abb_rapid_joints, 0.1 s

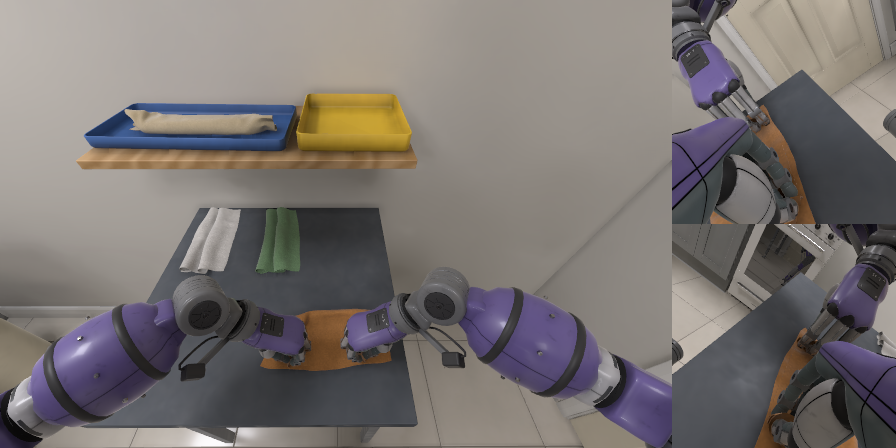R joints 52 43 -55 112 70 -62 -43, 350 -58 16, 0 0 -100, -4 100 0, 0, tips 16 45 121, 21 58 124, 4 57 124, -12 56 122. L joints 42 46 -45 116 68 -64 -44, 343 93 16, 0 0 -100, -4 100 0, 0, tips 16 -42 123, 21 -56 125, 5 -55 124, -13 -52 122. Torso joints 435. Base. Head 0 45. Camera 166 0 560, 71 0 -70, 0 -100 0
T_ROB_R: MoveAbsJ [51.6,42.7,-55.4,112.5,69.6,-62.3,-43.2], vmax, fine, tool0;
T_ROB_R: g_MoveTo 0.0;
T_ROB_R: Set_thumb [16.0,45.1,120.9];
T_ROB_R: Set_index [21.0,58.5,124.5];
T_ROB_R: Set_middle [4.2,57.4,123.8];
T_ROB_R: Set_ring [-12.4,55.5,122.0];
T_ROB_L: MoveAbsJ [42.0,45.8,-44.8,115.8,68.3,-63.8,-44.3], vmax, fine, tool0;
T_ROB_L: g_MoveTo 0.0;
T_ROB_L: Set_thumb [15.8,-42.4,122.5];
T_ROB_L: Set_index [21.2,-56.1,124.6];
T_ROB_L: Set_middle [4.6,-54.5,124.5];
T_ROB_L: Set_ring [-12.5,-52.1,121.8];
Set_torso [434.7];
Set_base [0.0,0.0,0.0];
Set_head [0.0,44.7];

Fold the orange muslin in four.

T_ROB_R: MoveAbsJ [51.4,42.8,-55.4,112.4,69.6,-62.1,-43.5], vmax, fine, tool0;
T_ROB_R: Set_thumb [16.3,51.7,118.1];
T_ROB_R: Set_index [20.5,51.5,122.1];
T_ROB_R: Set_middle [4.3,55.8,123.0];
T_ROB_R: Set_ring [-12.4,56.3,122.0];
T_ROB_L: MoveAbsJ [41.7,46.0,-44.8,115.8,68.2,-63.6,-44.5], vmax, fine, tool0;
T_ROB_L: Set_thumb [16.3,-51.7,118.6];
T_ROB_L: Set_index [20.4,-49.2,122.1];
T_ROB_L: Set_middle [4.7,-52.1,123.3];
T_ROB_L: Set_ring [-12.5,-52.5,121.7];
